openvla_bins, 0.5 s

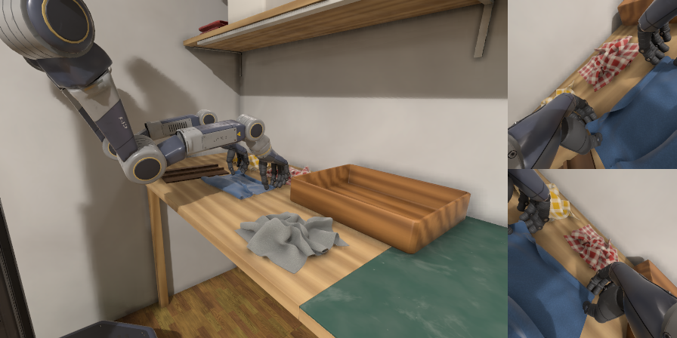R 55 52 920, 1 96 29, 67 -22 71, 20, tips 15 29 124, 21 64 125, 4 64 125, -13 63 122, -28 66 109. L -64 9 1071, 0 96 27, -89 12 -45, 24, tips 15 -28 124, 21 -68 125, 4 -67 125, -13 -66 122, -28 -68 109. Base. Camera 1070, 1 -96 -27

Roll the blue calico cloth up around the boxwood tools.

129 128 129 132 129 125 9 128 133 128 128 123 128 128 122 128 128 121 128 128 120 128 123 129 126 130 129 125 26 128 123 128 128 131 128 128 134 128 128 134 128 128 136 128 128 128 128
